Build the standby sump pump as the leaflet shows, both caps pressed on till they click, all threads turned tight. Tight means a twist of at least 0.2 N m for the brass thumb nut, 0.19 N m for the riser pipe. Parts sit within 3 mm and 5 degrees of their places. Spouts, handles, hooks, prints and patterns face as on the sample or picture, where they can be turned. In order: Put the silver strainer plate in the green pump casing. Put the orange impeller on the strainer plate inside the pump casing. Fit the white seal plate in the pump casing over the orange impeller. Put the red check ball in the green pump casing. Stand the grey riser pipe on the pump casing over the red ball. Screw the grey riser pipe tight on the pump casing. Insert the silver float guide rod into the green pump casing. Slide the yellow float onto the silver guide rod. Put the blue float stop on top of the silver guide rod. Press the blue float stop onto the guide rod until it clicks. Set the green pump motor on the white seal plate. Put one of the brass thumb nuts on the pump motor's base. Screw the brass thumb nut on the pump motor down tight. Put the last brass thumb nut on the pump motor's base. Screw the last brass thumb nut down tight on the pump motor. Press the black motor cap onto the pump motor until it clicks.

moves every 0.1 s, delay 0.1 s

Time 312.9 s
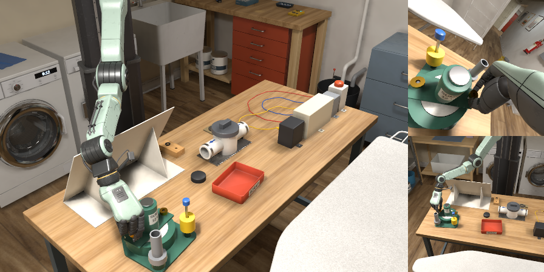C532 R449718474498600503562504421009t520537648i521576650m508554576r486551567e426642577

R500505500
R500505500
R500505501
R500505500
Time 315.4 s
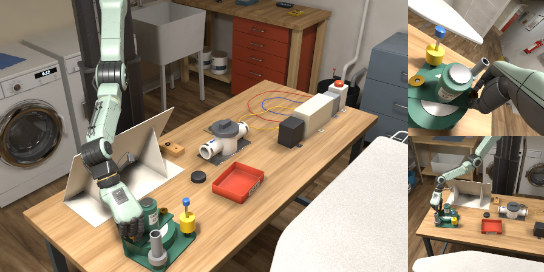C532 R449720474498600503562504421009t520537648i521576650m508554576r486551567e426641576

R500506500t501511497i502487495r500501500
R500505500
hold
hold
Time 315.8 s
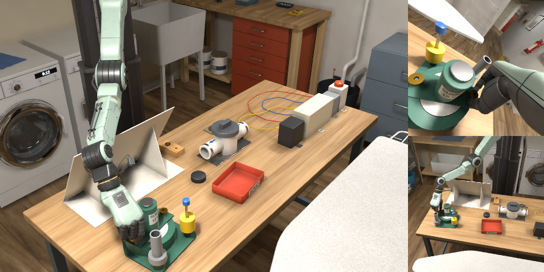C532 R449722473498600503562504421009t520536648i521575649m508554576r486552567e426640575

Rt501511498i502489498
R500501501t500504499i500495499
Rt500499500i500499500
Ri500500499
Rt500499500i500500499
Rt500499500i500501500
Rt500497500i500502500
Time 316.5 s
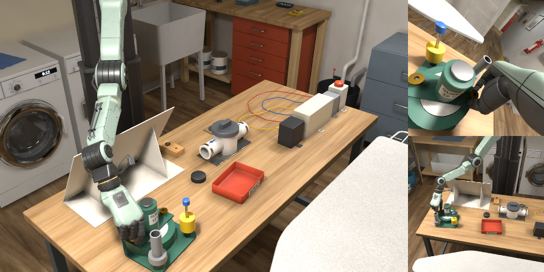C532 R449723474498600503562504421012t520534649i521578649m508554576r486552567e426640575

Rt500497500i499503500
hold
Rt500498500i500501500m500500501r500499501
Rm500499506r500498506
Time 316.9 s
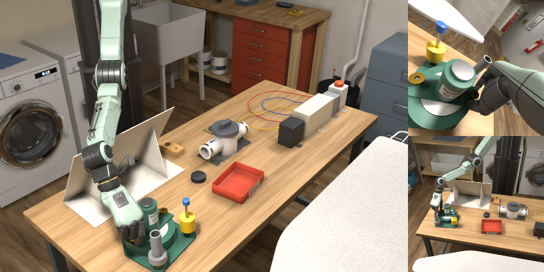C532 R449723474498600503562504421017t520531649i520580649m508554576r486551568e426640575

Ri500501500m500499507
Rm500500507r500499506
R500499500m500497505r500499506
R500499501i500501501m500498505r500499506
